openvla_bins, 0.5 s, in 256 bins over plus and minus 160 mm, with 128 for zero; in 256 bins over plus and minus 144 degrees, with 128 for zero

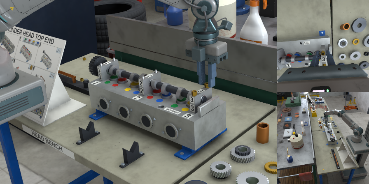R 195 -31 1244, 9 90 43, 70 25 -66, 23. Base. Camera 712, -9 -90 -43

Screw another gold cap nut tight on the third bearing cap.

128 128 129 123 80 105 54 128 128 128
